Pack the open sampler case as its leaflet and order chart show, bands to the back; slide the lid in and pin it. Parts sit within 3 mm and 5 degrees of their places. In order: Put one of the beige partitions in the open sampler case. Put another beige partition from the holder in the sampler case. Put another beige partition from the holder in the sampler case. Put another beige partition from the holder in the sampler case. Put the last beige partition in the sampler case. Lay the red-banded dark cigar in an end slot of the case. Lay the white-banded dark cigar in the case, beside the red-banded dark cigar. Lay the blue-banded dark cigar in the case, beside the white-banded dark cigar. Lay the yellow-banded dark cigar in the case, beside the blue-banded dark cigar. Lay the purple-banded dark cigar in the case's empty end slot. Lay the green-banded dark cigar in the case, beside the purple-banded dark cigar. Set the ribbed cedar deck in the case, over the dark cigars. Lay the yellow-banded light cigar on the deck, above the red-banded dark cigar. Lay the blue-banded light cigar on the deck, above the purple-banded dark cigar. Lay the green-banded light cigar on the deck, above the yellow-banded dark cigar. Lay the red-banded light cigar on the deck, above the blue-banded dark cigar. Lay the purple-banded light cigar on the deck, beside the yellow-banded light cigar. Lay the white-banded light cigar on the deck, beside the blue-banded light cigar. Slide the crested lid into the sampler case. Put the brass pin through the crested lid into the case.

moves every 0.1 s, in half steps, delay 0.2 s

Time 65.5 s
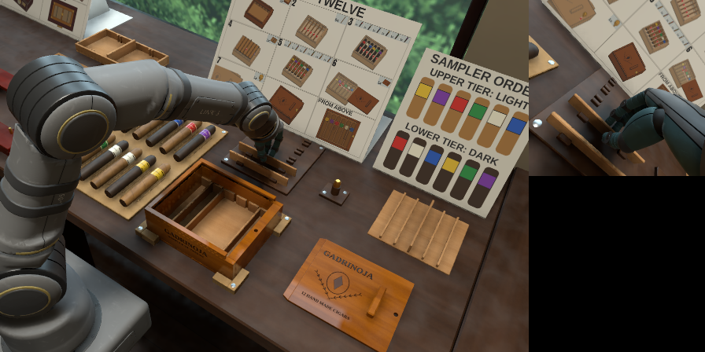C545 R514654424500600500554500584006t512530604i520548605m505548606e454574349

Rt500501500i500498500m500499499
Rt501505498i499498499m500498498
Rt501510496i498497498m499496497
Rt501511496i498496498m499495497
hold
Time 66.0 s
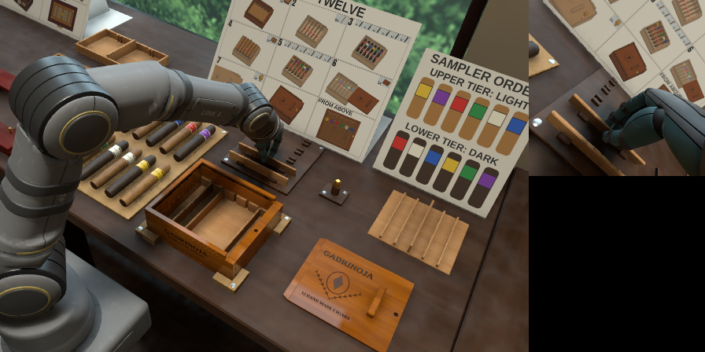C545 R515654424500600500553500585001t513532605i520545606m506546605e455574349

Ri499494498m500494497
hold
R499484498500502500500e484496504
R499458498500504500500
R496434493500514500500
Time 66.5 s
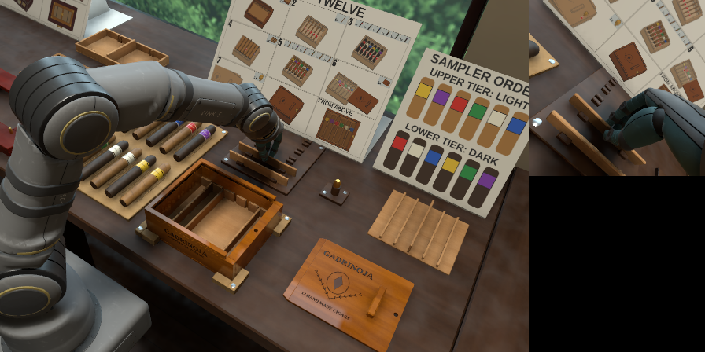C545 R515654424500600500553500585000t513533604i520545605m506545605e455574349

R492420485500526500500
R486422475500538500500
R481432465500544500500
R475450451500548500500
R468468438500548500500
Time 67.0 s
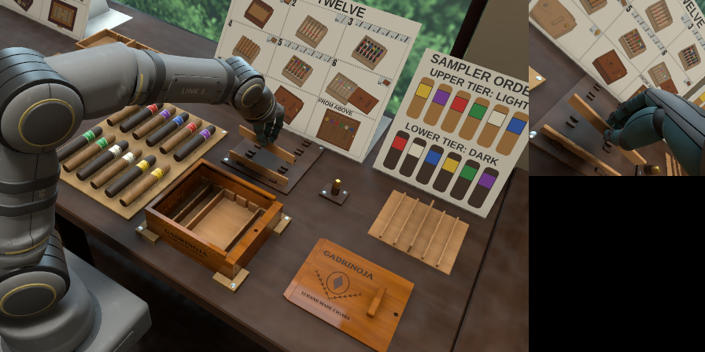C545 R513641421500600500565500576000t513533604i520545605m506545605e446571347

R462484430500548500500
R460492424500548500500
R457498420498546499500
R457498419498546501500
R457500419498548501500
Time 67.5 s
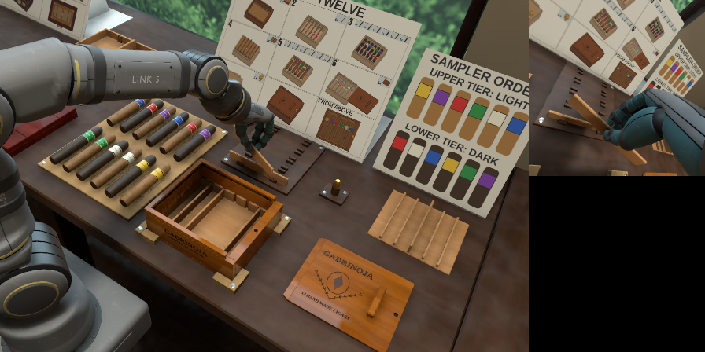C545 R506636408500600501587500550000t513533604i520545605m506545605e432569340

R457500419499548502500
R457500419500548500500
R457500419500548500500
R461506428498546501500
R469520441498544501500
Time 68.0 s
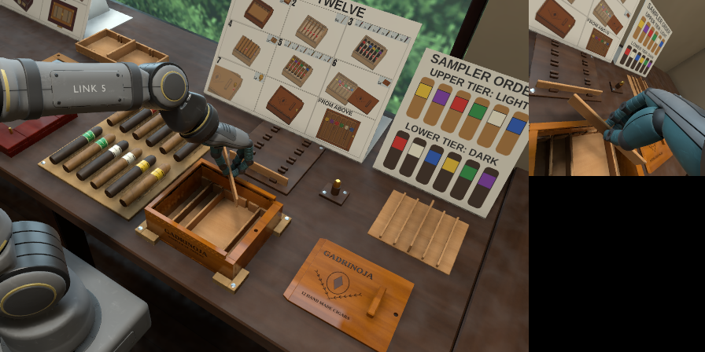C545 R497636391500600501598499518000t513533604i520545605m506545605e417570332

R480534461499540502500
R491544481499538502500
R498546493499540502500
R500544500499542502500
R502536501500542500500
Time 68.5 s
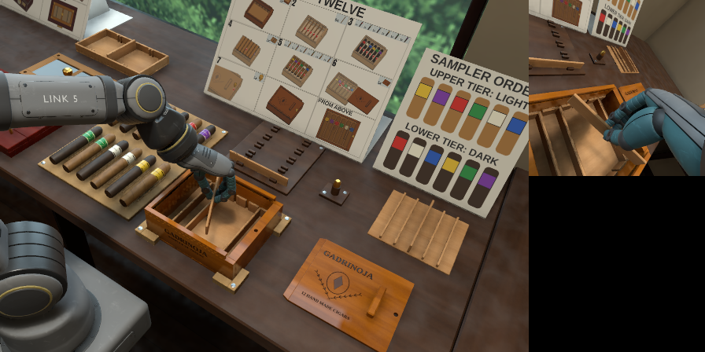C545 R491641381500600500599500488000t513533604i520545605m506545605e408573331

R502528501500538500500
R502520501500528500500
hold
hold
hold
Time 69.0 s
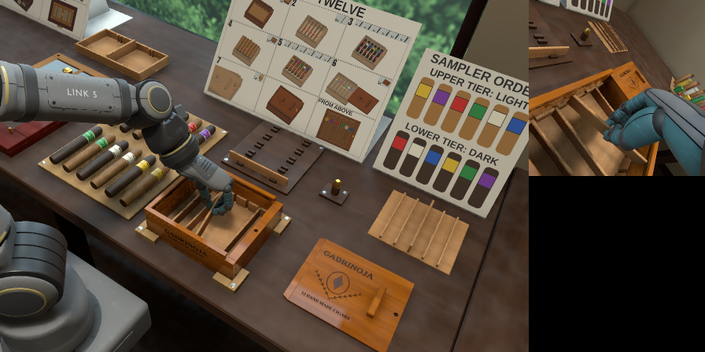C545 R491648381500600500593500463000t513533604i520545605m506545605e413571338

hold
R502500501500502500500
R502502501501512498500e503500511
R502502501501522496500
R502504501501528496500
R502504501501528496500
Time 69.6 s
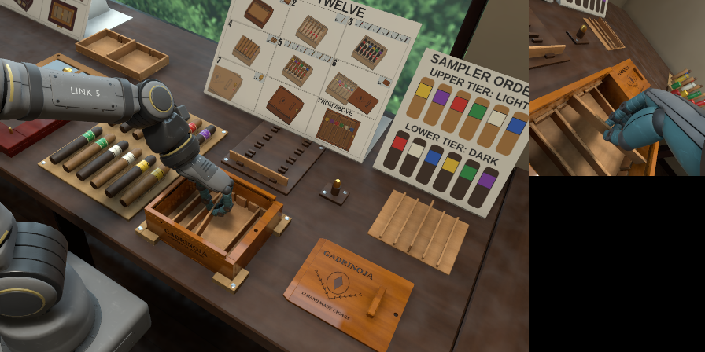C545 R491648381500600500591500458000t513533604i520545605m506545605e414571339

R502506501
R500506500501510498500
R500508500
R500508500
R502506501
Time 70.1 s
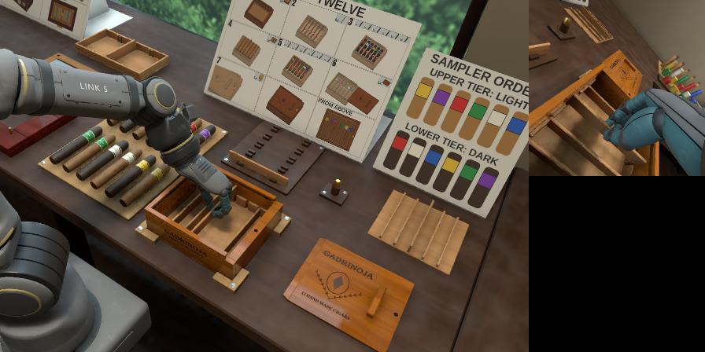C545 R492649381503600501584498446000t513533604i520545605m506545605e417570341

hold
hold
hold
hold
hold
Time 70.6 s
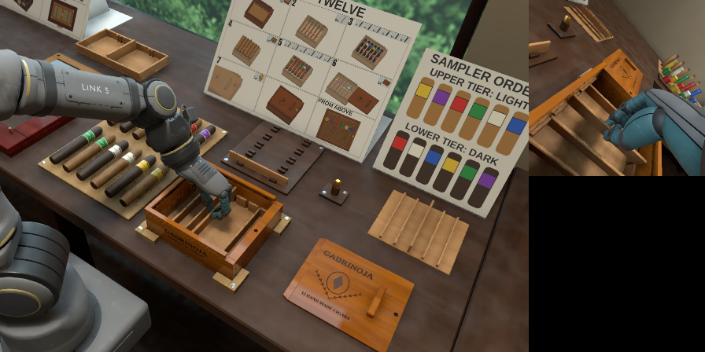C545 R492650381503600501584498445000t513533604i520545605m506545605e418570342

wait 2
R502508501497502497500
R501518502494502492500
R501526502493500489500
R499526504493500489500t501507498i499497499m499496499
R499518502494498492500t500503499i500499499m500499499
Rt500499500i500501500m500501500
